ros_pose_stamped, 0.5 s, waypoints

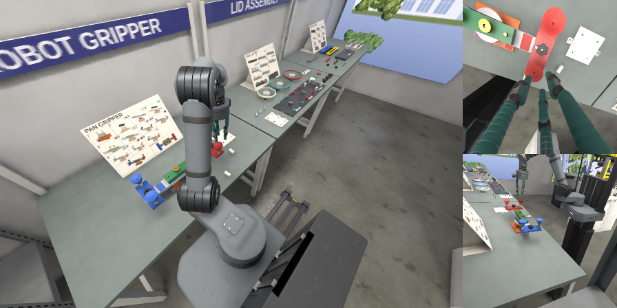R 445 -279 214, 0 0 -100, 91 -41 0, 37. Base. Camera -7 113 791, 44 -47 -77, -73 -69 0
pose: {position: {x: 0.4446, y: -0.2791, z: 0.2135}, orientation: {x: 0.841, y: 0.541, z: -0.001, w: 0.001}}
gripper: {position: 0.0375}
base: {forward: 0.0000, left: 0.0000, turn_left: 0.000}

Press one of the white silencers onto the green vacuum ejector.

pose: {position: {x: 0.4453, y: -0.3024, z: 0.2137}, orientation: {x: 0.555, y: 0.832, z: -0.001, w: 0.001}}
base: {forward: 0.0000, left: 0.0002, turn_left: 0.000}
